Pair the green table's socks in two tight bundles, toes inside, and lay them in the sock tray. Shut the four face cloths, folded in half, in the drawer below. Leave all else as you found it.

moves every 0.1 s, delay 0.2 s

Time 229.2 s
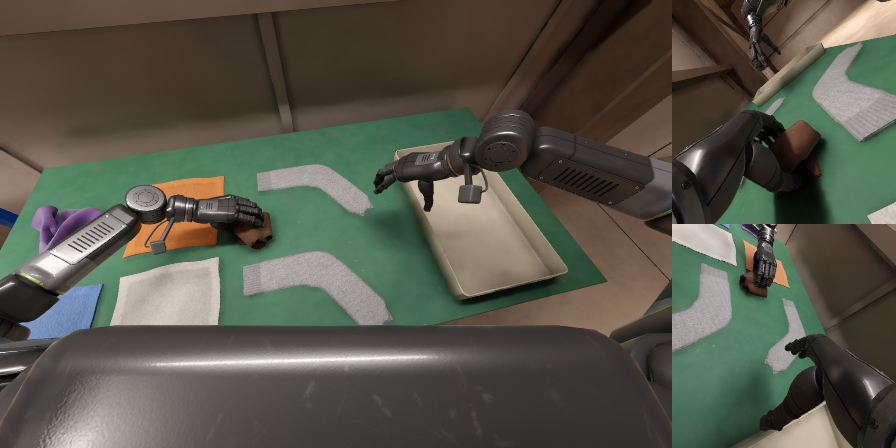C561 R539609328499600500410499545096t515485621i521607624m504609624r487609620l472607600e627559277 L439639324539592507410540483060t515492625i521416626m504417626r488417621l472415609e372586250 E500560

hold
L501500500t500501500r500501500l500501500
Lt501489499i500507499m500505499r500507500l500507500
Lt501478497i500513499m500508499
Lt501479497i500512499m500508499r500507500l500506500
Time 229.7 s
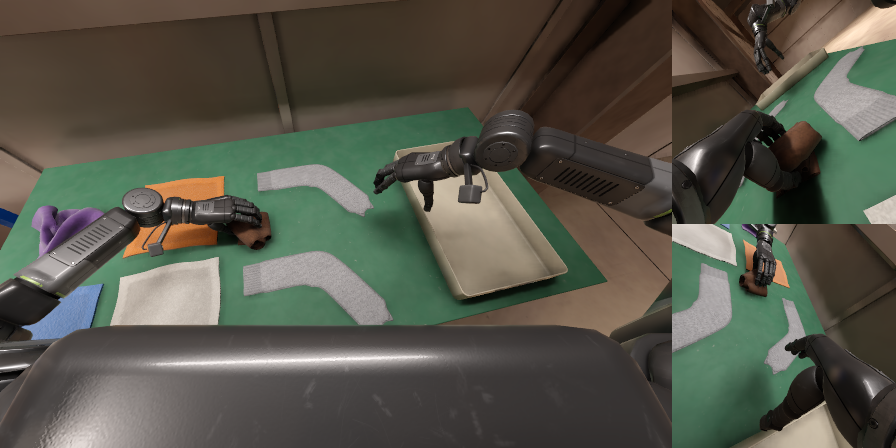C561 R539609328499600500410499545096t515485621i521607624m504609624r487609620l472607600e627559277 L439638324543590508411543483057t515490625i521418626m504418626r488417621l472416609e373587249 E500560

Lt500489498i500509499m500508499r500508500l500508500
Li500506500m500507500r500510500l500510500
Lt500502501r500509500l500508500
Lt500503501m500504500r500506500l500506500
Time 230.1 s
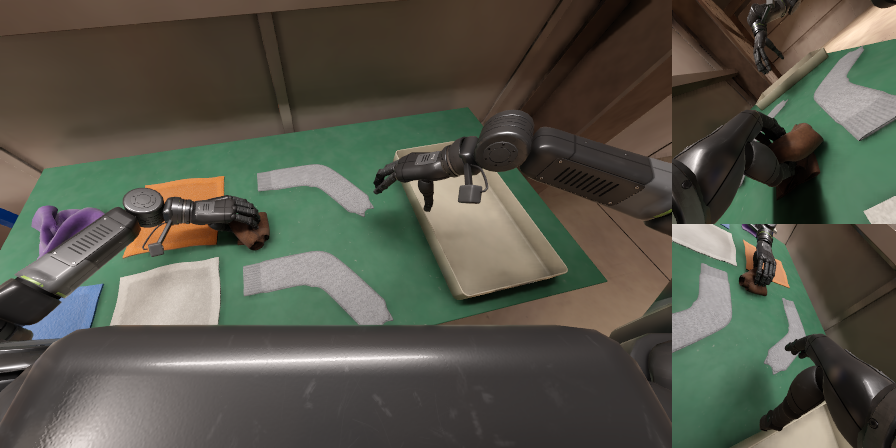C561 R539609328499600500410499545096t515485621i521607624m504609624r487609620l472607600e627559277 L439639324543590508411543483026t516470622i521430625m504427624r488427621l472425609e373587249 E500560

Lt500503501m500503500r500505500l500505500
Lt500502501
Lt500502500m500502500r500503500
Ll500502500
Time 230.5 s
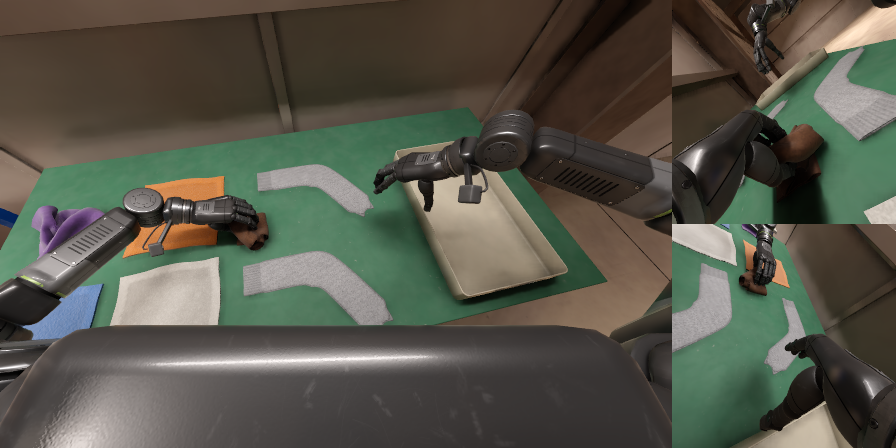C561 R539609328499600500410499545096t515485621i521607624m504609624r487609620l472607600e627559277 L439639324543590508411543483024t516473623i521433625m504433625r488436622l472435609e373587249 E500560

Lt499501500r500502500
L500499500499500504500t499502501i500498501m500499501r500498500l500498500
L498497499498500509500t499503501i500495501m500495501r500493501l500491501
L497496499498499511500t500505500i500493500m500492500r500490500l500488500
L497497499499499508500t500505500i500492500m500491500l501490500
